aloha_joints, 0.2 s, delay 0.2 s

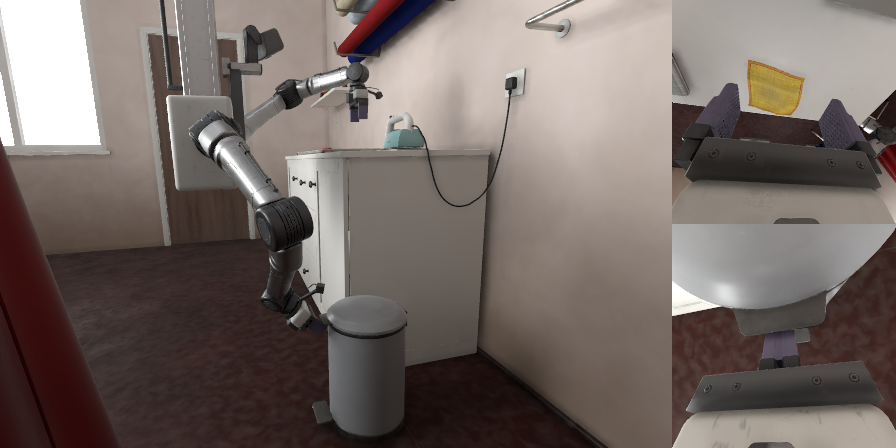R joints 39 52 -120 104 -33 -64 128, 302 -299 330, 71 -1 -70, -2 -100 0, 0. L joints 128 22 -113 69 125 -97 42, 586 154 1001, 0 0 -100, 0 -100 0, 94. Torso joints 48. Camera 107 -1247 834, 25 95 -19, 97 -26 -2
[2.238, 0.384, -1.975, 1.200, 2.182, -1.690, 0.726, 1.00, 0.678, 0.903, -2.096, 1.823, -0.575, -1.121, 2.229, 0.00, 0.048]

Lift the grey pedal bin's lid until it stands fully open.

[2.238, 0.382, -1.975, 1.197, 2.182, -1.690, 0.725, 1.00, 0.787, 1.006, -2.100, 2.025, -0.483, -1.152, 2.099, 0.00, 0.048]
